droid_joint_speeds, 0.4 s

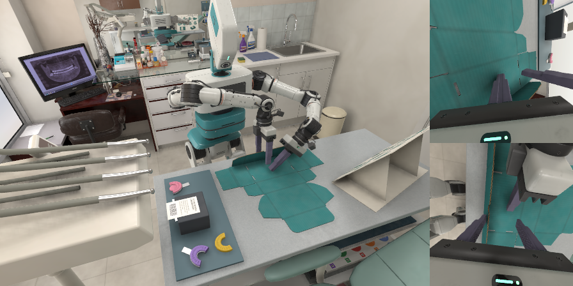R joints 116 6 -109 92 109 -74 -1, 437 23 72, 11 -2 -99, 98 -15 11, 86. L joints 71 42 -75 91 -69 67 -148, 475 52 17, -9 -67 -73, -12 -72 68, 0. Torso joints 300. Base. Camera 1100 -512 742, -75 33 -58, 43 90 -4

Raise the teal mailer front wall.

[-0.17, -0.05, -0.08, -0.34, 0.05, 0.00, -0.31, 0.33, 0.05, -0.01, -0.08, -0.03, 0.05, -0.03, -0.03, 1.00, 0.000, 0.000, 0.000, 0.000]
